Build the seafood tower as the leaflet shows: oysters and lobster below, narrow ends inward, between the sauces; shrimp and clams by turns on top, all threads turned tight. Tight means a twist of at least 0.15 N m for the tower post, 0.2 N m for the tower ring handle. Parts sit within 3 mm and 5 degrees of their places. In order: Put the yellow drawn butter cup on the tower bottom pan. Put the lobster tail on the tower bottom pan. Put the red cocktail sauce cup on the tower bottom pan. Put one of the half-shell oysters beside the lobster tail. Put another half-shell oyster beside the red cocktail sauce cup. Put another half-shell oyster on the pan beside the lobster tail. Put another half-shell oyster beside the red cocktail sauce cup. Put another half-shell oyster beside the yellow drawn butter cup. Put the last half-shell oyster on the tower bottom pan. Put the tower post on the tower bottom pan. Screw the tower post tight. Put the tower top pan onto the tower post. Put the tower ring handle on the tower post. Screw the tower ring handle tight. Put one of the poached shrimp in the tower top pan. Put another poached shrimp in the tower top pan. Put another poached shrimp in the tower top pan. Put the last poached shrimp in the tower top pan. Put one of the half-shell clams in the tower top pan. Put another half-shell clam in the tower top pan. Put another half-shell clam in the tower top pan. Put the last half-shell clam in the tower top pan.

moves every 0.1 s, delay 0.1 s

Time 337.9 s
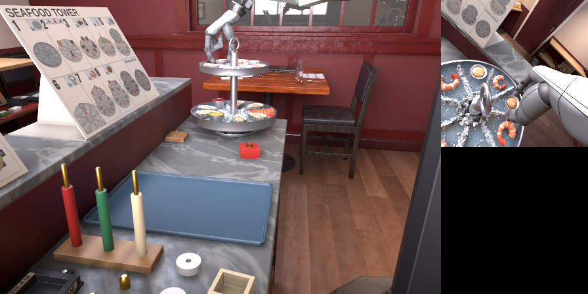C521 R500541572509600500401509505022t520528649i520585650m508554576r487551567e583482512

R498496499t500494500
R500494499t500496500i500503500m500499502r500499502
R500492500
Rm500499503r500499503
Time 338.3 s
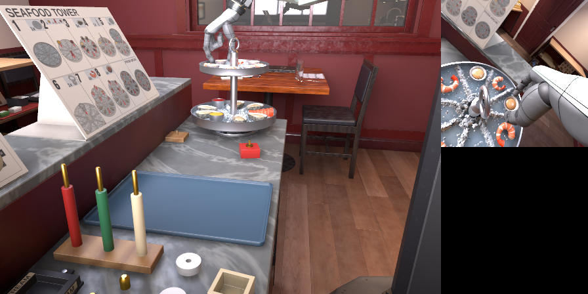C521 R499539572509600500401509505029t520523649i520588650m508554576r487551568e582481512

Rm500499507r500499506
Rm500500507r500499507
Rm499500507r500499506
R501498500m499500505r500499505
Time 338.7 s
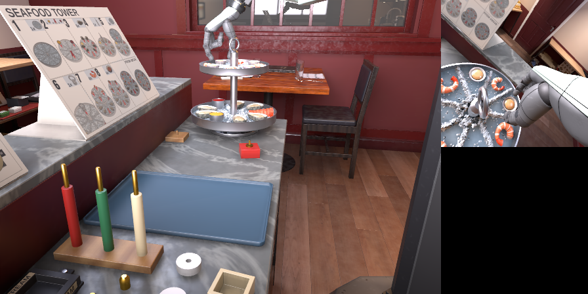C521 R499538572509600500401509505029t520522649i520589650m508552583r487549574e582481512

R501495500m500500504
R500490501499501500500t500499500i500502500
R497480503500501502500t500495500i500505500r500500501
R494472506500502503500t500492500i500508500m500500501
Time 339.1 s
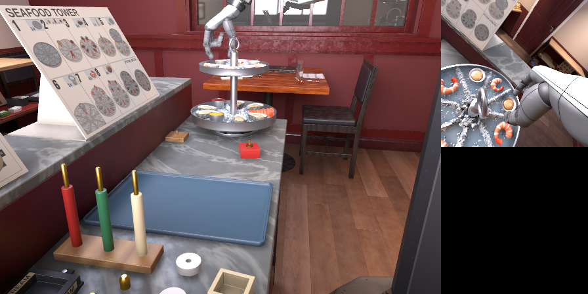C521 R499536573509600500401509506030t520522649i520590650m508552589r487548579e582481512

R492470508500502504500t500491500i500509500
R491472509500502505500
R493479508500502504500
R496487505500501503500
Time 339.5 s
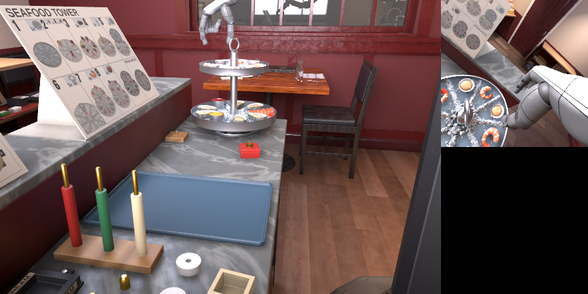C521 R496524576503600500400503509044t519513649i520600650m508552589r487548580e581478515

R498495502t500499500
R499498500
hold
hold
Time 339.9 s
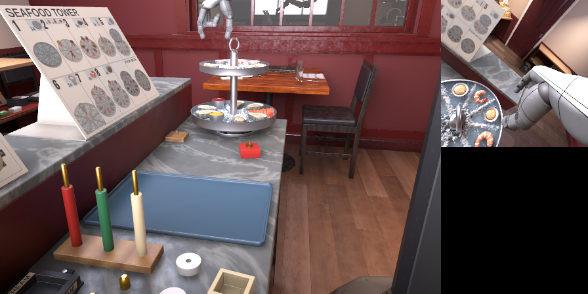C521 R494520577500600500400500509045t519512649i520600650m508552589r487548580e581476516

hold
hold
hold
hold
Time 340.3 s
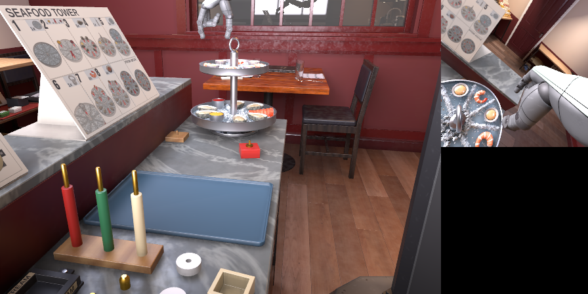C521 R494520577500600500400500509046t519511649i520600650m508552589r487548580e581477516

hold
hold
hold
hold
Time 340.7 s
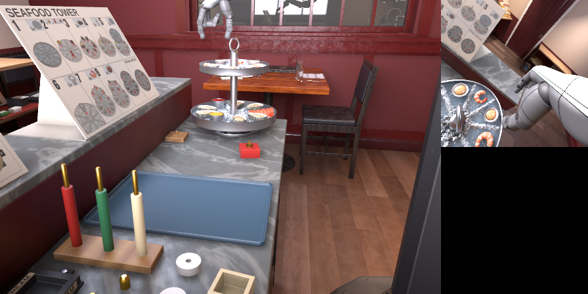C521 R494520577500600500400500509046t519511649i520600650m508552589r487548580e581477516

done
